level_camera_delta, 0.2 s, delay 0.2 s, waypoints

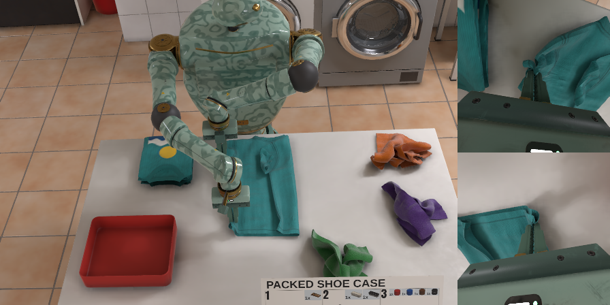R -94 1419 1136, 1 100 -4, -100 1 0, 4. L -127 1390 1406, 0 100 1, 100 0 0, 4. Base. Camera 1455, -5 71 71, 100 8 0

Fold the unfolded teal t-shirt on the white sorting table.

R510494500500500500498 L527481500499500500496 B500500500
